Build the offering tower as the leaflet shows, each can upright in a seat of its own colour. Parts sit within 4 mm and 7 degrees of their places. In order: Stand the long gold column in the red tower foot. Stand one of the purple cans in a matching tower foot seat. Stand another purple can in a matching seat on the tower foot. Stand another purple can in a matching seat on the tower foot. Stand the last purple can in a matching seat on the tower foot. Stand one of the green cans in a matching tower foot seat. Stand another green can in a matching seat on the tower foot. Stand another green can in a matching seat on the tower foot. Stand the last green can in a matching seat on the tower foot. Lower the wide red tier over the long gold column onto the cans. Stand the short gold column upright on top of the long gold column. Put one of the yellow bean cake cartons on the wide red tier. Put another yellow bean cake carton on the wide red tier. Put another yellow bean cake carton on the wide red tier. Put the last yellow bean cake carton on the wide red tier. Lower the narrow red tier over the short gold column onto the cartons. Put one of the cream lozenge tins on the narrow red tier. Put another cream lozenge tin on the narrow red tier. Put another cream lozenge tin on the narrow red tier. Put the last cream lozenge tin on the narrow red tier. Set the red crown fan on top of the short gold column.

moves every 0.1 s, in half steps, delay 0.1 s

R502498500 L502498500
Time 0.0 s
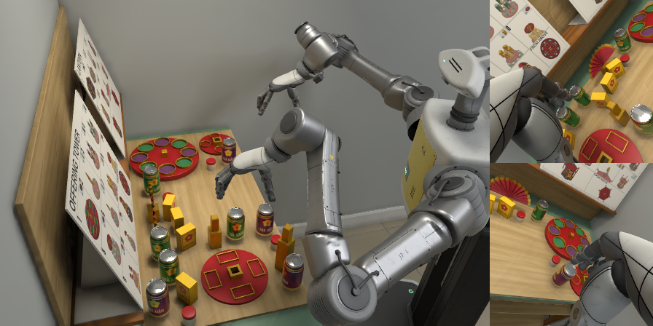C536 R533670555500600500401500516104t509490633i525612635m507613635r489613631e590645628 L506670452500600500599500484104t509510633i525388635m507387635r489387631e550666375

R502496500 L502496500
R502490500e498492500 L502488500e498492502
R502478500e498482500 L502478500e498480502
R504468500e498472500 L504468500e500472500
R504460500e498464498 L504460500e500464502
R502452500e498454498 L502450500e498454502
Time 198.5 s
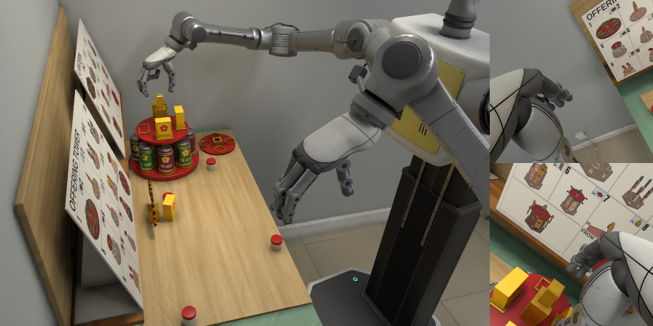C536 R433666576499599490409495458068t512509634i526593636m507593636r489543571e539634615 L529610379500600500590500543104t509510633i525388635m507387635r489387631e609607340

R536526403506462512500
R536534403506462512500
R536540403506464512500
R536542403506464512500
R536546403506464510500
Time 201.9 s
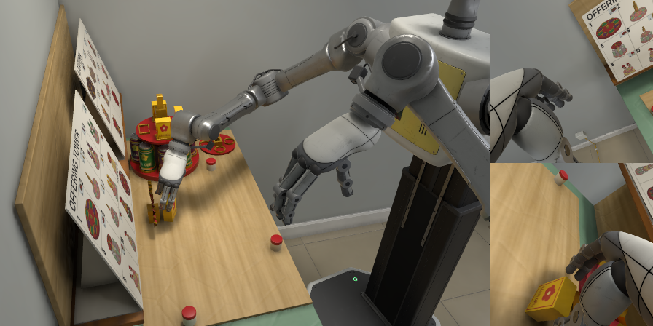C536 R449718499475597504487500401061t512512634i526590636m507589636r489543571e527662582 L529610378500600500590500543104t509510633i525388635m507387635r489387631e609607340

R502510500t501504500m500495500
Rt501504500i500495500m500494500
Rt501504500i500495500m500494500
Rt501504500i500494500m500494500
Rt500499500i500494499m500500499
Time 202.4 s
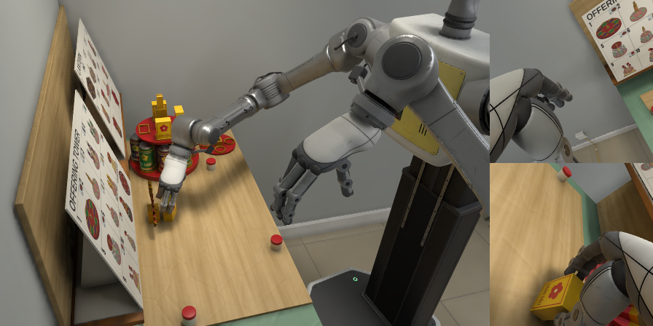C536 R449721499474597503487500401050t513517634i526584636m507582636r489543571e528664581 L529610378500600500590500543104t509510633i525388635m507387635r489387631e609607340

Rt500501500i500498500m500498499
Rt501509499i499497499m500495498r500500499
Rt502519497i499494499m499491498r500500497
Rt502523496i499491498m499490497
R502498500t502521496i499490498m499490497r500500497
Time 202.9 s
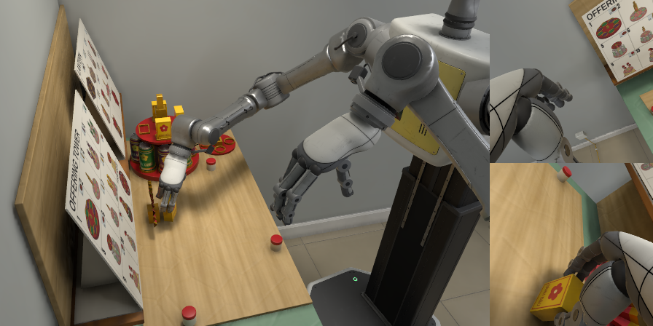C536 R449721499474597504487500401046t513518634i525580635m507580635r489543570e528664581 L529610378500600500590500543104t509510633i525388635m507387635r489387631e609607340

R502496500t501521496m500489497r500500497
R502486500t501521496r500500497
R502470500t501521496r500500497
R502452500t501521496r500501497
R502436500t501521496r500501497
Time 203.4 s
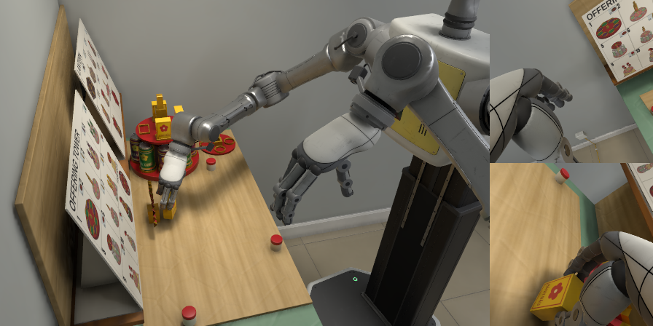C536 R449717499474597504487500401045t513519634i525580635m507580635r489544565e527663581 L529610378500600500590500543104t509510633i525388635m507387635r489387631e609607340

R502418502t501521496r500501497
R500404506500498500500t501521496r500501498
R498396510t501521496
R494392518498496500500t501521496r500502499
R491392528498494500500t501521496
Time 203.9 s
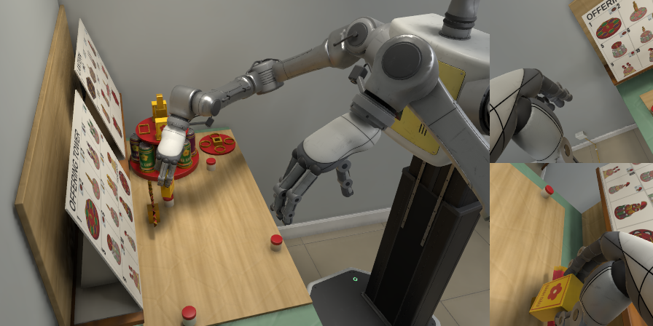C536 R448694501474596503488500401045t513519634i525579635m507580635r489545561e523654587 L529610378500600500590500543104t509510633i525388635m507387635r489387631e609607340

R485396540498494500500t501521496
R481404552498492500500t501521496
R477412564496490502500t501521496
R471424577496488502500t501521496e499452528
R466436587496486502500t501521496
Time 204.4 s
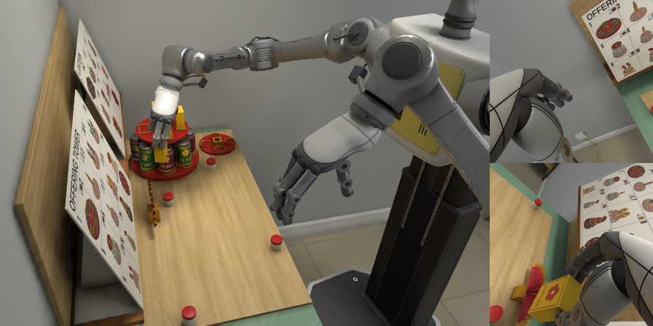C536 R443669514472596499495497400045t513519634i525579635m507580635r489547560e520638596 L529610378500600500590500543104t509510633i525388635m507387635r489387631e609607340

R464450593496484504500t501521496
R462462597496484504500t501521496
R462474601496484504500t501521496
R460480603496484506500t501521496
R460490601498484506500t500521496
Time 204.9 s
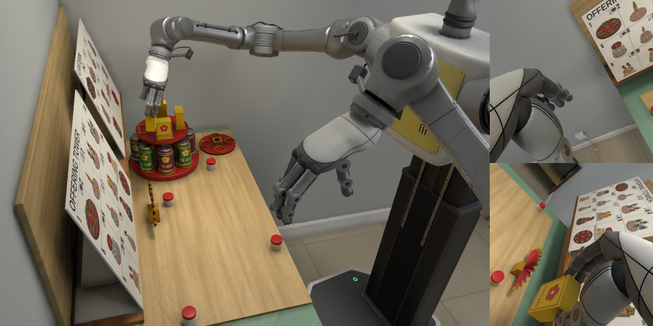C536 R433659538469594490510493401045t513519634i525579635m507580635r489547560e521629602 L529610379500600500590500543104t509510633i525388635m507387635r489387631e610607340

R462500601498486506500t500521496
R462518599498486506500t500521496
R464534593500486506500t500521496
R471554573500488506500t500521496
R481568552500492504500t500521496
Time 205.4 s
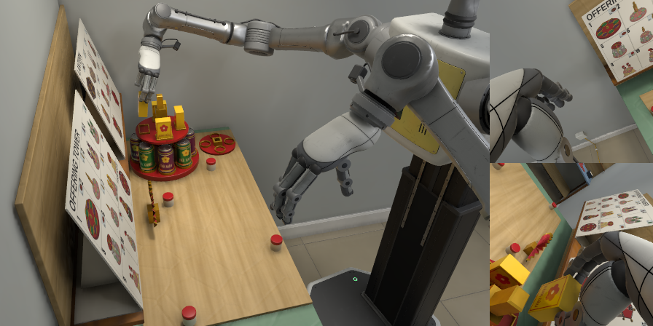C536 R422664564465592482524491403045t513519634i525579635m507580635r489547560e517626599 L529610379500600500590500543104t509510633i525388635m507387635r489387631e610607340

R491568532502496502500t500521496
R498558514t500521496
R502546504t500521496
R504534500t500521496
R504516500502500502500t500521496i500491499
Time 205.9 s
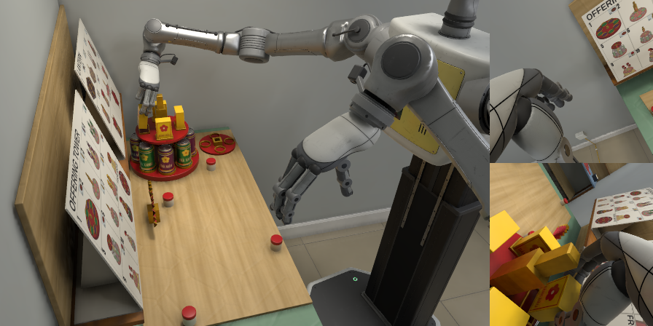C536 R420679570465592481527491404045t513519634i525579635m507580635r489547560e513630593 L529610379500600500590500543104t509510633i525388635m507387635r489387631e610607340

Rt500521496
R504498498t500521496
Rt500521496m499488497
Rt500521496
Rt500521496
Rt500521496
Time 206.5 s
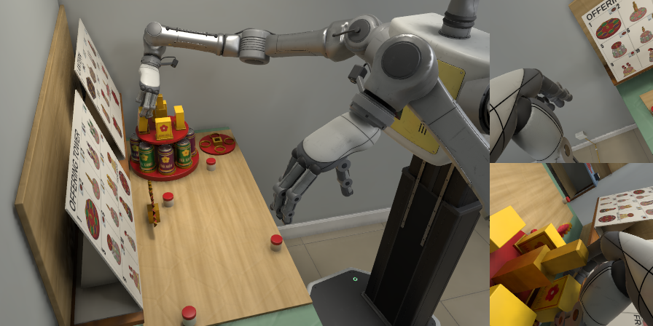C536 R420681570464592482528492404045t513518634i526579636m507579635r489547560e513631592 L529610379500600500590500543104t509510633i525388635m507387635r489387631e610607340

R506494498t500521496
Rt500521496
R504496498t500521496
Rt500521496
Rt500521496
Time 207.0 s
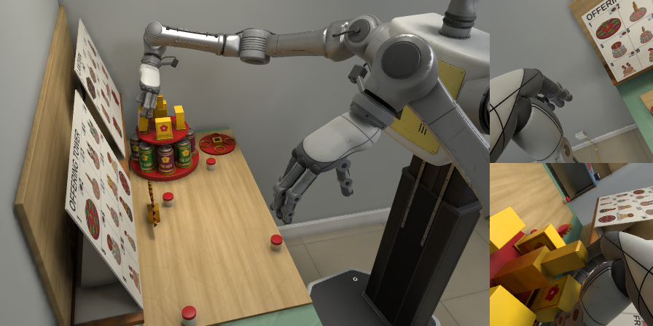C536 R420681570464592482528492404045t513518634i526579636m507579635r489547560e514631592 L529610379500600500590500543104t509510633i525388635m507387635r489387631e610607340

R504494500498502498500t500521496i499491498
R506492500496502494500t500521496
R506494502496502494500t500521496
R506500500498502496500t500522496
R506502502t500522496
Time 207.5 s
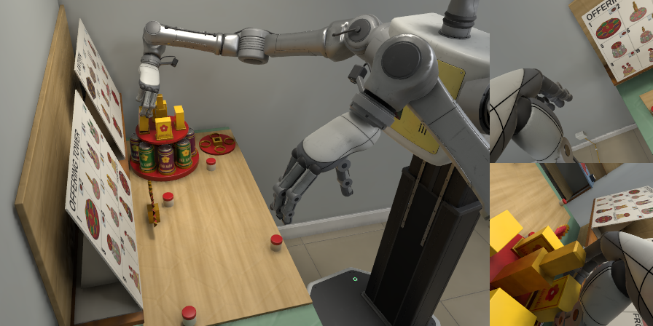C536 R420680570467592480526489404045t513518634i526579635m507579635r489547560e512630591 L529610379500600500590500543104t509510633i525388635m507387635r489387631e610607340

R508500506t500522496
R508498508t500522496
R508500504t500522496
R506502500502500500500t500522496
R500502494506500496500t500522496
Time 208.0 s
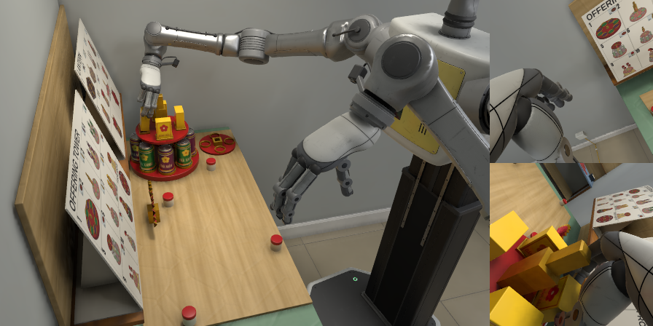C536 R421682571467592480526488404045t513518634i526579635m507579635r489547560e513630592 L529610379500600500590500543104t509510633i525388635m507387635r489387631e610607340

R496500490508500492500t500522496
R494500488510500490500t500522496
R494498488512500488500t500522496
R496498488512500490500t500522496
R498498490510500492500t500522496
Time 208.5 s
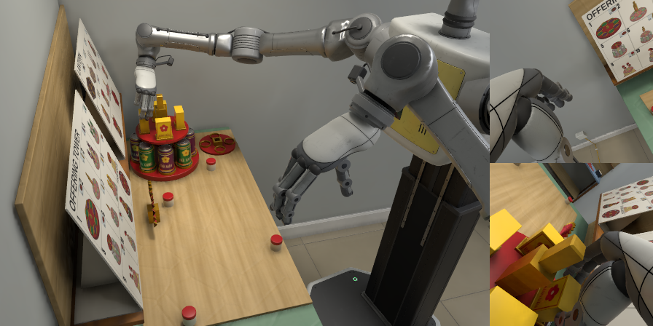C536 R419683569475596487525494403045t513518634i526579635m507579635r489547560e507627585 L529610379500600500590500543104t509510633i525388635m507387635r489387631e610607340

R502498494508500494500t500521496
Rt500522496
Rt500522496
Rt500522496
Rt500522496
Rt500512498i499495499m500494498
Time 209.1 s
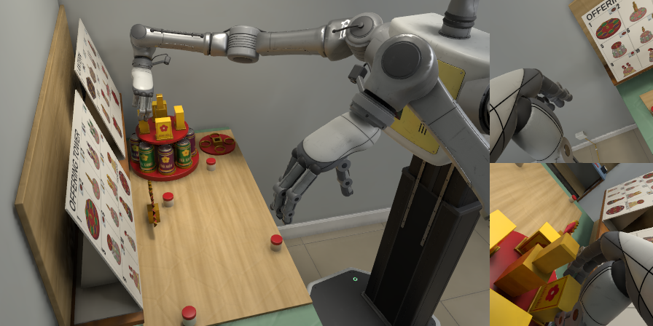C536 R419683569479597492525497403045t513518634i526579635m507579635r489547560e504624580 L529610379500600500590500543104t509510633i525388635m507387635r489387631e610607340

R504496498t500501500i500499500m500499500
Rt500499500i500501500m500501500
R506494498
Rt500500499i500501500m500501500
Rt500499500i500501500m500501500
Rt499496500i500504500m500505500
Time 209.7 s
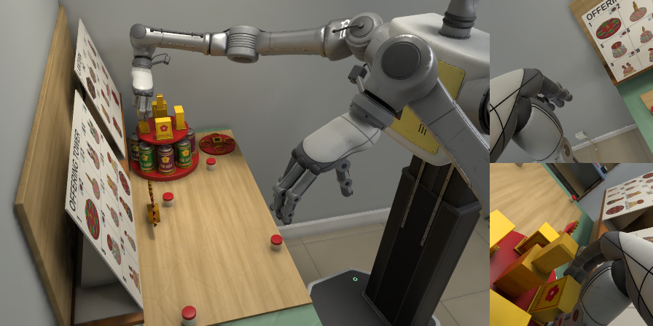C536 R419683569479597492525497403049t513516634i526581635m507581636r489547560e504624580 L529610379500600500590500543104t509510633i525388635m507387635r489387631e610607340

Rt499493500i500509500m500509500r500498505
Rt499492500i500511500m500510500
Rt499496500r500499506
Rt500499500r500499506
Rr500499505
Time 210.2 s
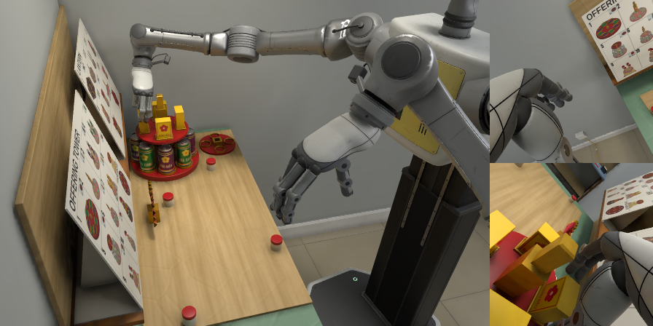C536 R419683569479597492525497403066t512509634i526590636m507591636r489545565e504624580 L529610379500600500590500543104t509510633i525388635m507387635r489387631e610607340

Rr500499504
hold
R508498498
hold
hold
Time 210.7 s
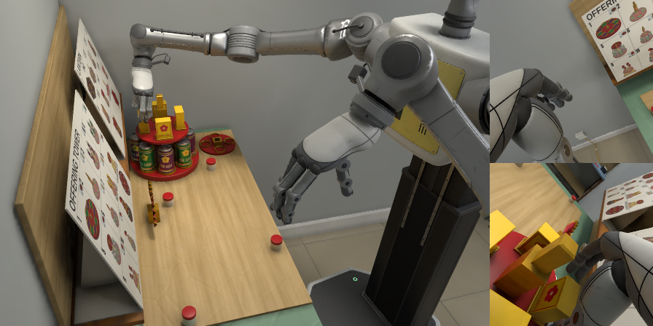C536 R419683569479597492525497403068t512509634i526592635m507592636r489544571e504624580 L529610379500600500590500543104t509510633i525388635m507387635r489387631e610607340

hold
R510482500
R514464502
R522446506500502500500
R530434507498504500500t500502500i500498500m500498500e531492555
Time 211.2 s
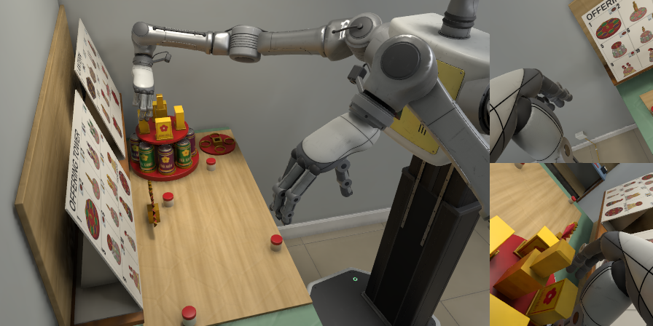C536 R420680569479597492525497403068t512509634i526592635m507592636r489544571e506625584 L529610379500600500590500543104t509510633i525388635m507387635r489387631e610607340

R544422513498508500500t501506500i500495500m500494500e543488573
R558418521496512498500t501509500i500492500m500491500e558482583
R571434527494518494500t501505500i500495500m500495500
R579458532494526492500t501504500i500495500m500495500
R583490534494532492500t501503500i500496500
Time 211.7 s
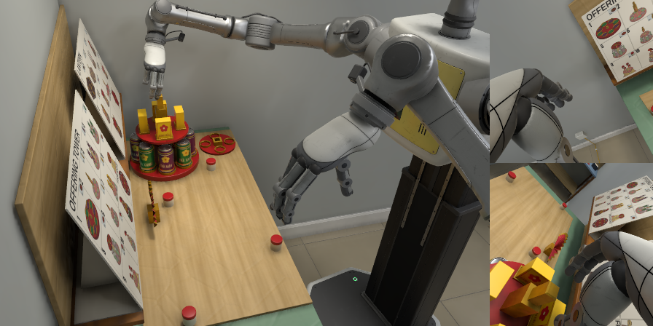C536 R431662573479598493516496401053t513516634i526586636m507585636r489544571e521622604 L529610379500600500590500543104t509510633i525388635m507387635r489387631e610607340

R583516536492536492500t501504500
R581538536492538492500t500504500i500497500m500497499
R577550537494538492500t500500501i500499500m500499500
R571558535496536490500t500500501
R565558531496536492500m500501500
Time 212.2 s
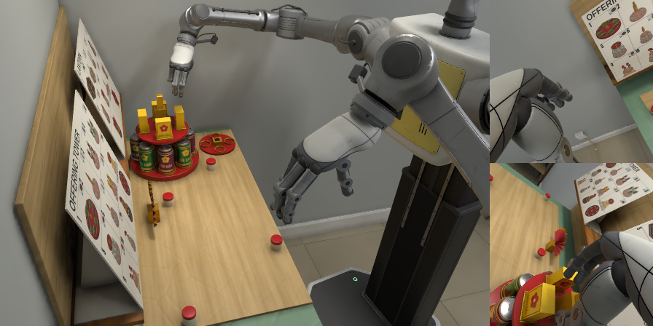C536 R452667583483598494483491402045t514520634i526581636m507581635r489544571e547620624 L529610379500600500590500543104t509510633i525388635m507387635r489387631e610607340

R561560529496538492500t500501500
R557560529496538492500e574508525
R551558529498538494500
R545560527498538494500
R538560525498538494500
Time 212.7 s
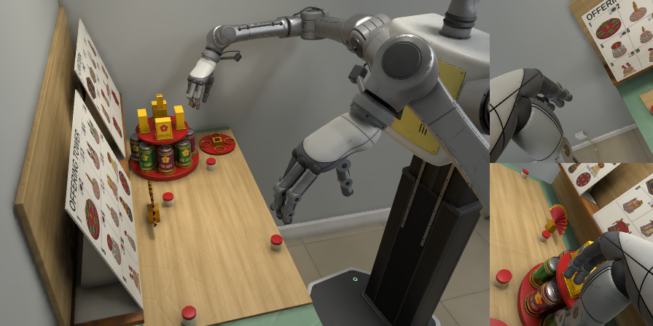C536 R467684591489599496450490414045t514520635i526581636m507582635r489544571e568623632 L529610379500600500590500543104t509510633i525388635m507387635r489387631e609607340

R534560521498536494500
R530560519500536494500
R524558520500538494500
R520558520500538494500
R516560518502538494500
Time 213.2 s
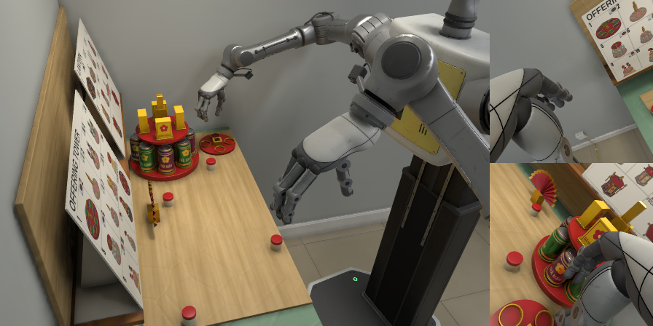C536 R475698596493600497426493433045t514520635i526581636m507582635r489544571e579627633 L529610379500600500590500543104t509510633i525388635m507387635r489387631e609607340

R516562518502538496500
R514562518502538496500
R514560518502534496500
R512554514504528496500
R508546508504518498500
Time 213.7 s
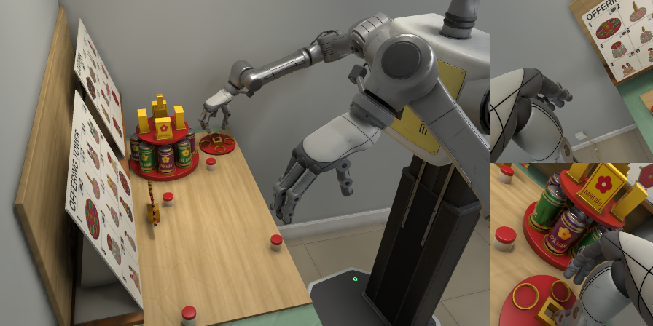C536 R479716602499600498406498465045t514520635i526581636m507582635r489544571e586643628 L529610379500600500590500543104t509510633i525388635m507387635r489387631e609607340

R504538504502510500500
R502520500
hold
hold
hold
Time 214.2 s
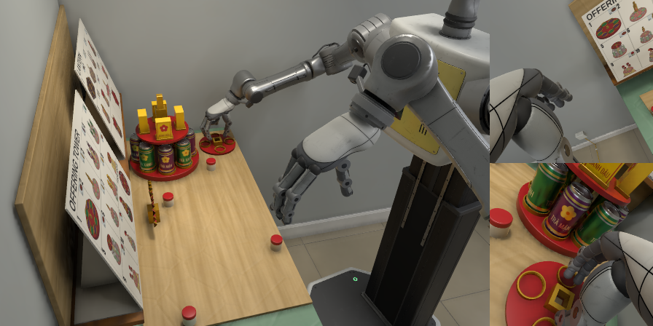C536 R480724603499600499403499474045t514520635i526581636m507582635r489544571e588651624 L529610379500600500590500543104t509510633i525388635m507387635r489387631e609607340

hold
hold
R500498502
R498498502
hold
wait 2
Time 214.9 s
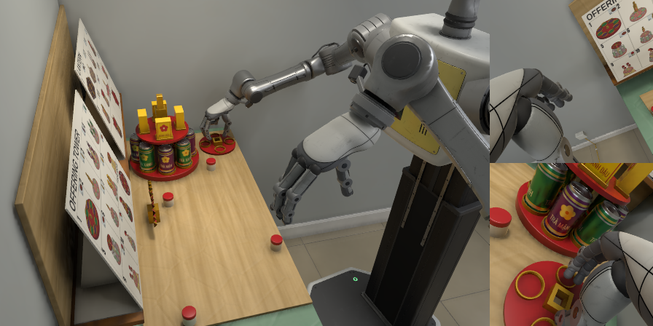C536 R479724603499600499403499474045t514520635i526581636m507582635r489544571e588651624 L529610379500600500590500543104t509510633i525388635m507387635r489387631e609607340

R504506498
R504516498502502500500t501503500i500498500m500498500
R504520498t501506500i500495500m500495500
R504518500i500495500
Rt501506500i500495500m500495500
R502502500t501505500i500494500m500495500
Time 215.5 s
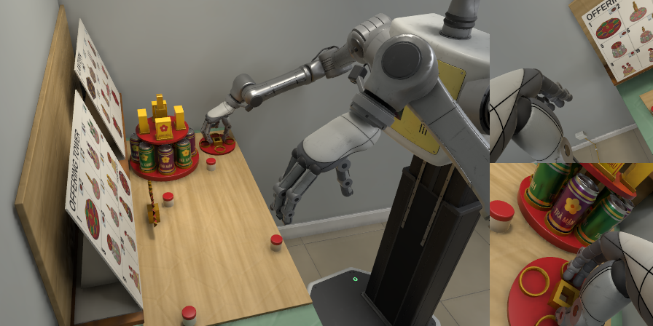C536 R480728603500600500403500475036t514525635i526577636m507578635r489544571e588654622 L529610379500600500590500543104t509510633i525388635m507387635r489387631e609607340

Rt500501499m500495500
Rt500503499i500499500m500499500
Rt501511498i499496499m500497499r500500499
Rt501513498i499496499r500500497
Rt501511498
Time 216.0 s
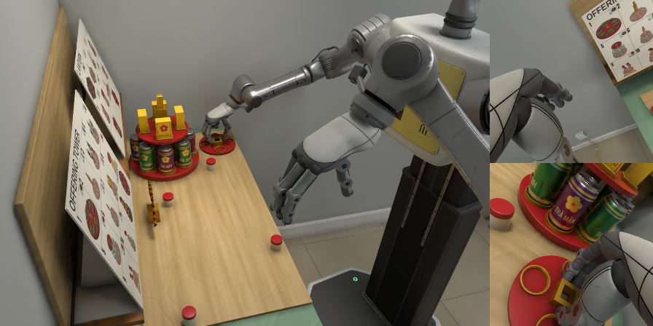C536 R480729603500600500403500475033t514525635i526574636m507574635r489544571e588654622 L529610379500600500590500543104t509510633i525388635m507387635r489387631e609607340

Rt501511498r500500497
R502500500500500500500t501512497m500496498r500500497
Rt501514497i499495498
Rt501515496i499494498m499495498r500501498
Rt501516496r500501498
Rt502517496i499493498m499494498r500501498
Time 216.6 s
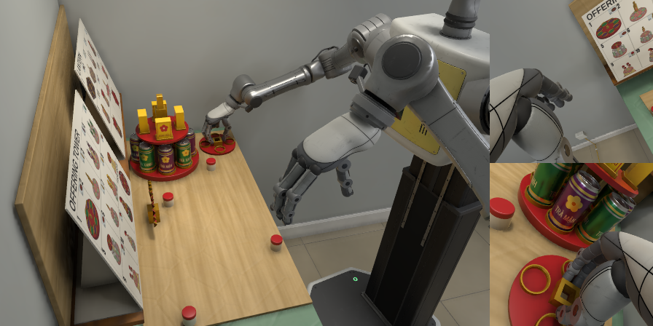C536 R480729603500600501403500475032t514526634i525574635m507574635r489544566e587654622 L529610379500600500590500543104t509510633i525388635m507387635r489387631e609607340

Rt502518496i499492498r500501498
Rt502519495m500493498r500501498
Rt502520495i499491498m500492498r500501498
Rt502521494
Rt502523494i499490498m500491497r500500498
Rt502523494
R502496498t502523494r500501499
R502486500t502523494
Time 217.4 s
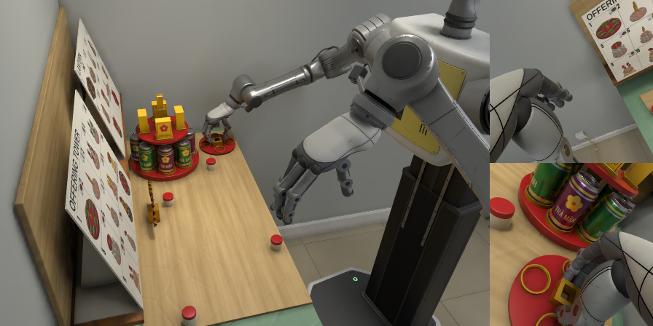C536 R480729603500600501403501475032t515526634i526574635m507574635r489546561e587654622 L529610379500600500590500543104t509510633i525388635m507387635r489387631e609607340

R502472500t502522494
R502452500t502520494i499489497m499490497
R502432500t502520494
R502414500t502520494
R502400500t502520494
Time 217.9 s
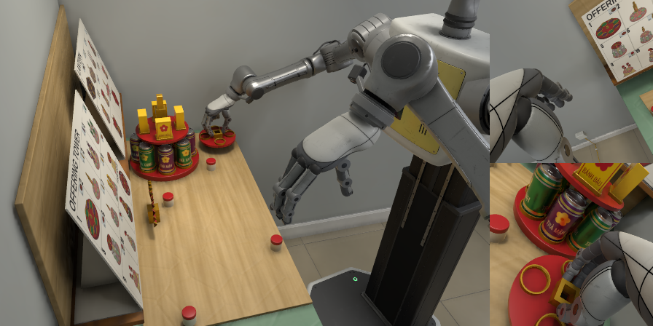C536 R480718604500600501403500475029t515528634i526573635m507574635r489547561e589649625 L529610379500600500590500543104t509510633i525388635m507387635r489387631e609607340

R502392498t502521494
R502390498t502521494r500500499
R500390496t502521494
R496388494t502520494
R488390490t502520494
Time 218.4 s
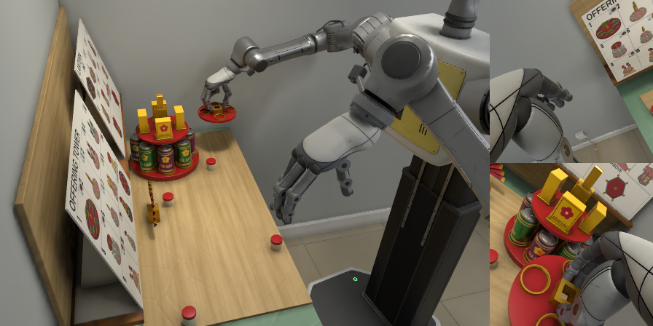C536 R480690603499600501403500475029t515528634i526573635m507574635r489547560e589633632 L529610379500600500590500543104t509510633i525388635m507387635r489387631e609607340

R482392486t502520494
R472394481t502520494
R461402473t502520494
R445414463500498500500t502520494
R433430455t502520494
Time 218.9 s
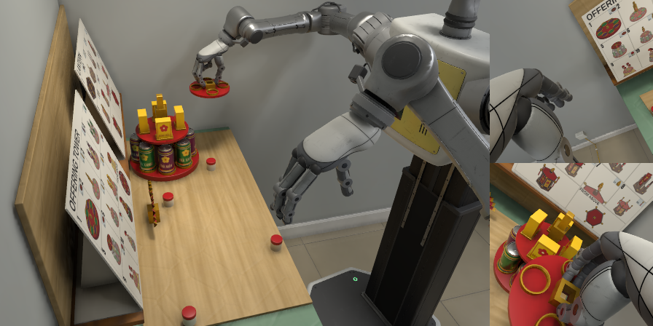C536 R472664598500600500403500475029t515528634i526573635m507573635r489547560e581619635 L529610379500600500590500543104t509510633i525388635m507387635r489387631e609607340

R423450447t502520494
R417468442t502520494i498489497
R415482440498498502500t502520494
R415490442t502520494
R423494447t502520494
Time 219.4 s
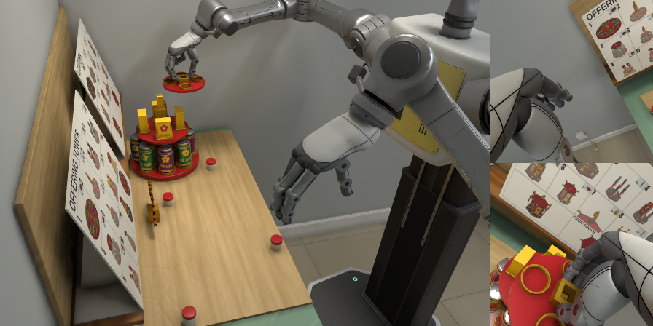C536 R450655584501600500404501473029t515528634i525573635m506573635r489547560e557605630 L529610379500600500590500543104t509510633i525388635m507387635r489387631e609607340

R431496455t501520494
R445502463t501520494
R459508469t501520494
R478514478t501520494
R492516488t501520494
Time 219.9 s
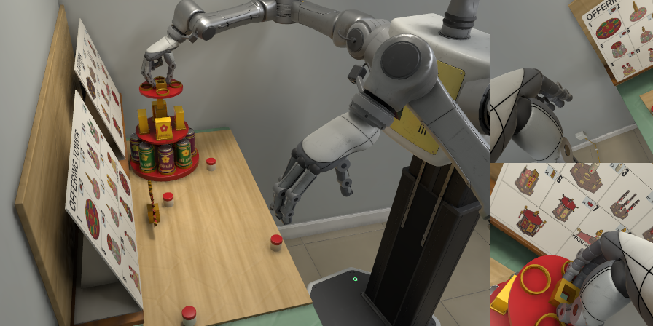C536 R434656574500600500404500473029t515528634i525573635m506573635r489547560e539605622 L529610379500600500590500543104t509510633i525388635m507387635r489387631e609607340

R500512494t501520494
Rt501520494
Rt501520494
Rt501520494
Rt501520494
R504500500502500500500t501520494
R504504500t501520494
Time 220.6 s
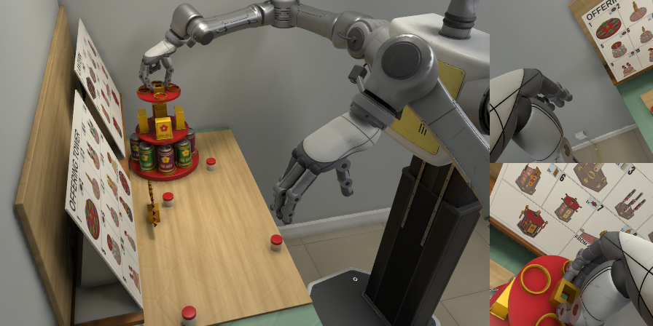C536 R433659573500600500404500473029t515528634i525573635m506573635r489547560e537608620 L529610379500600500590500543104t509510633i525388635m507387635r489387631e609607340

R504506500t501520494
R504508500t501520494
R504508500t501520494
R504508500t501520494
R504508498t501520494
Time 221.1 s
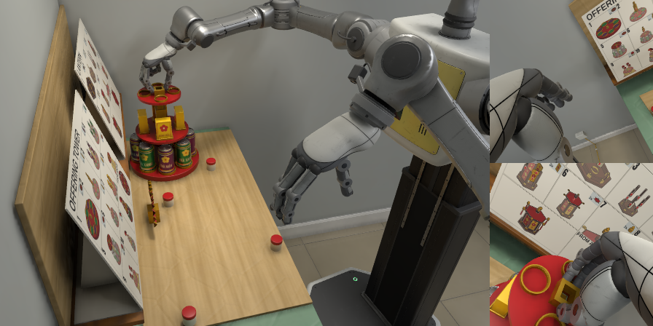C536 R433661573500600500404500473029t515528634i525573635m506573635r489547560e537610620 L529610379500600500590500543104t509510633i525388635m507387635r489387631e609607340

R504508498t500520494
R504508500t500520494
R504508500t500520494
R504508500t500520494
R504508500t500520494
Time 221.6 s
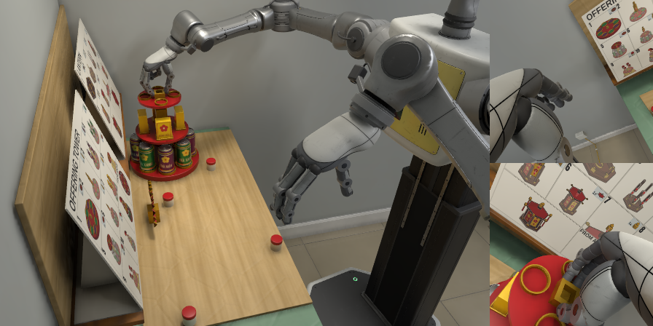C536 R433664573500600500404500473029t515528634i525573635m506573635r489547560e537612620 L529610379500600500590500543104t509510633i525388635m507387635r489387631e609607340

R504508498t500520494
R504508498t500520494
R504508500t500520494
R504508500t500520495
R502508500t500520495
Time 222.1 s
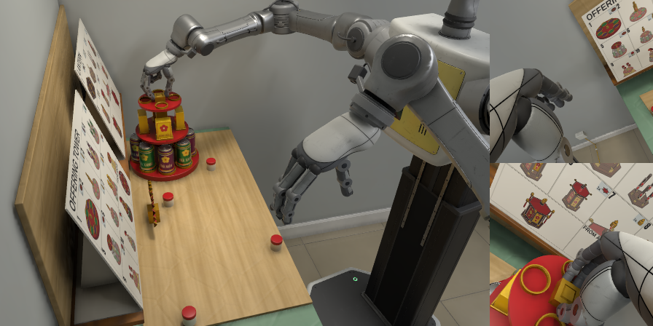C536 R433667573500600500404500473029t515528634i525573635m506573635r489547560e538614620 L529610379500600500590500543104t509510633i525388635m507387635r489387631e609607340

R502508500t500520494
R504508498t500520494
R504508498t500520494
R504508500t500520494
R504506500t500520494
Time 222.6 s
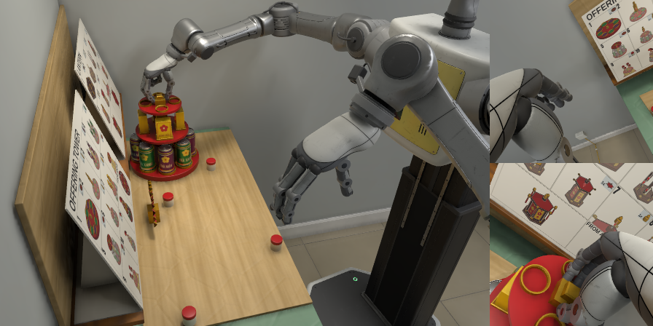C536 R433670573500600501404500473029t515528634i525573635m506573635r489547560e538616620 L529610379500600500590500543104t509510633i525388635m507387635r489387631e609607340

R504504500t500520494
R504502500t500520494
Rt500520494
R502500498t500515496i499492498m500493497
R502498498t500505499i500497499m500497499
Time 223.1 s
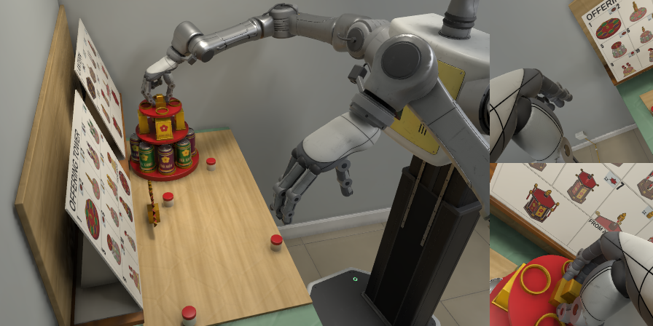C536 R433672573500600500404500473029t515528634i525573635m506573635r489547560e538617620 L529610379500600500590500543104t509510633i525388635m507387635r489387631e609607340

Rt500499500i500501500m500501500
hold
Rt500499500i500501500m500501500
R504498500i500501500m500501500
Rt499497500i500503500m500503500
Rt499496500
hold
